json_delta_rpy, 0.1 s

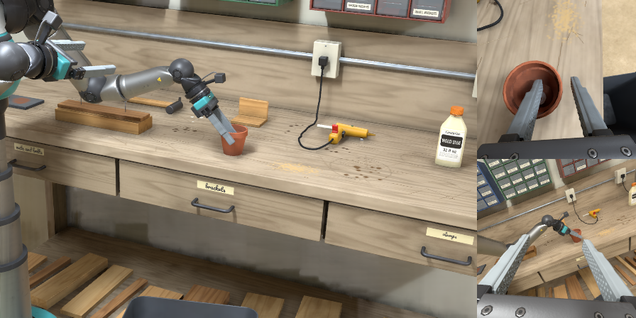R 384 -81 354, 12 98 -14, 90 -17 -40, 80. L 513 385 58, 64 11 -76, 18 -98 1, 42. Camera 1138 -1207 661, -33 87 -36, 93 37 5

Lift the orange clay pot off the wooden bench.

{"left": {"position": {"x": 0.5, "y": 0.4, "z": -0.9}}}
